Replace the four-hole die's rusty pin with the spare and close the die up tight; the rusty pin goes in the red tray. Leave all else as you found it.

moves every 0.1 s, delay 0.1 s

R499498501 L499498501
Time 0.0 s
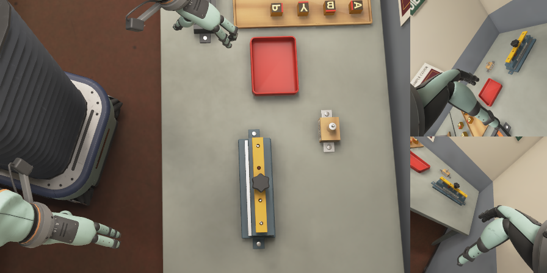C578 R454740262500600500596500471081t513490603i518589604m503590605e382746244 L503747350500600500404500528081t513510603i520411604m505411605e438750394

hold
Li501500500
Lm501500500
L499499501i502500500m502500500
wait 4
L499499502500499500500i500501500
L497502509500494500500t500494501i500509501m500506500e499502508
L494506517500488500500t500489501i500514501m500512500e497505516
L491510525500483500500t500488501i500513501m500512500e494508521
L491512528500480500500i500505500m500510500e492509522
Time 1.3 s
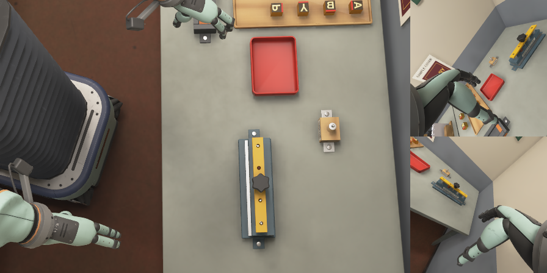C578 R454740262500600500596500472081t513490603i518589604m503590605e382746244 L501749355500600500401500516070t513503605i520422605m505418605e437751397

L492510524500483500500t500496500i500503500m500505500e494506518
L494506517500488500500t500496500m500502500e495504510
L497503509500494500500t500485500i500508500m500506500e497503503
Lt500497500i500501500m500502500
Lt500501500i500499500
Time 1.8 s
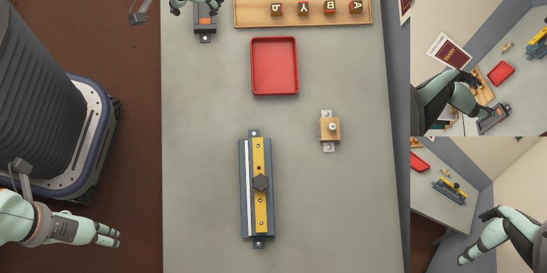C578 R454740262500600500596500471081t513490603i518589604m503590605e382746244 L498754364500600500400500493050t513491605i520430606m505427605e434755405

Lm500498500
hold
hold
L498497501
hold
hold
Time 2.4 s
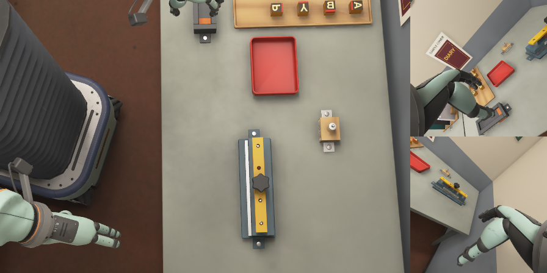C578 R454740262500600500596500471081t513490603i518589604m503590605e382746244 L498754364500600500400500493055t513494605i520427606m505426605e434755404

hold
R499502504500499500500
R498516518499496502500
R494537543498491504500
R488552570499484504500e487532538
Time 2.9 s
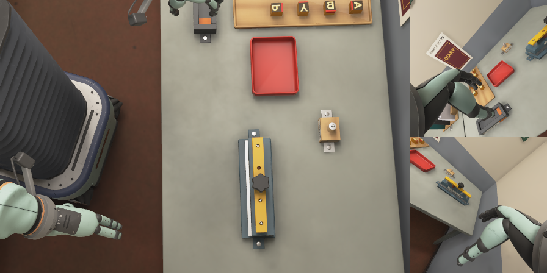C578 R454746267498600499597502476081t513490603i518589604m503590605e382748246 L498753364500600500400500493055t513494605i520427606m505426605e434755404

R480554590500480502500e481536550
R473543597501478499500e479532552
R472525587503480497500e480524546
R478511562503486496500e485515534
R488503531502493497500e491506517
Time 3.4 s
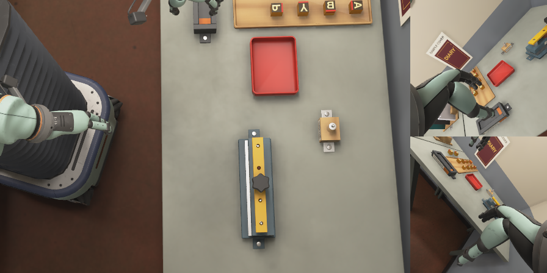C578 R443769313498600498599502511081t513490603i518589604m503590605e373764271 L498753364500600500400500493055t513494605i520427606m505426605e433755404

R496500509
hold
hold
hold
L498498501
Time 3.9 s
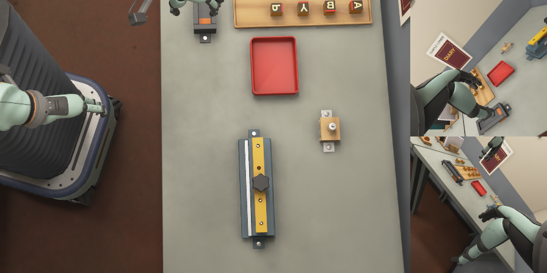C578 R441769318500600500599500515081t513490603i518589604m503590605e370766275 L498754364500600500400500493055t513494605i520427606m505426605e434754405

R498498500
R498497500
R498497500
hold
hold
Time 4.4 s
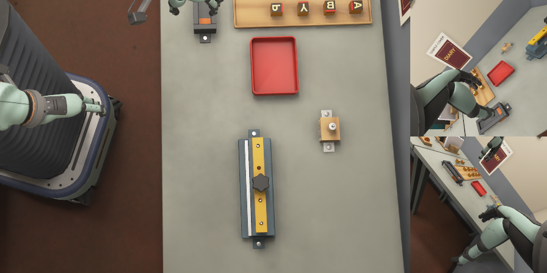C578 R441769318500600500599500515081t513490603i518589604m503590605e370766276 L498753364500600500400500493055t513494605i520427606m505426605e433755405

hold
B506499492
B518497478
B531494462
R506501496501500501500 B541492449
B549490440
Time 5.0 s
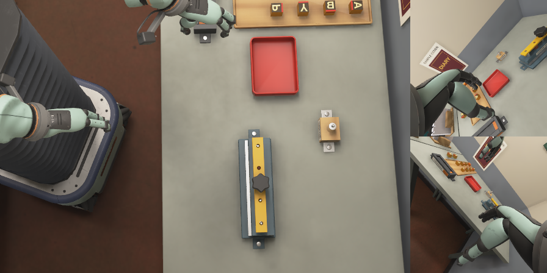C578 R445768308501600499600499507081t513490603i518589604m503590605e372766272 L506753349501600499400501501055t513494605i520427606m505426605e443754397

B553488434
R498499499 B553488433
B550489437
B543491446
B534493458
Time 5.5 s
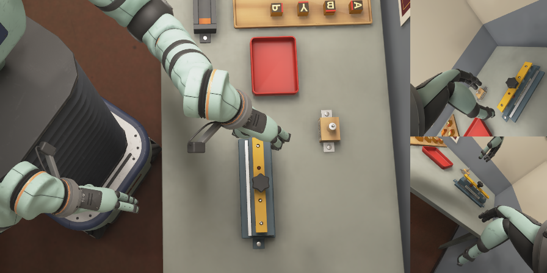C578 R458769273500600500598500482081t513490603i518589604m503590605e377766257 L527754298500600500403500526055t513494605i520427606m505426605e476755361

B522496472
B509498488
hold
hold
hold
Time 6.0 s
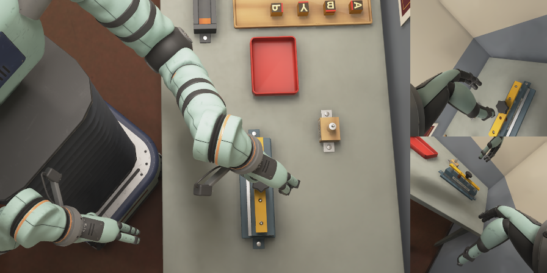C578 R458769264500600500597500475081t513490603i518589604m503590605e377766252 L529753284500600500405500532055t513494605i520427606m505426605e485755346

hold
hold
hold
hold
hold
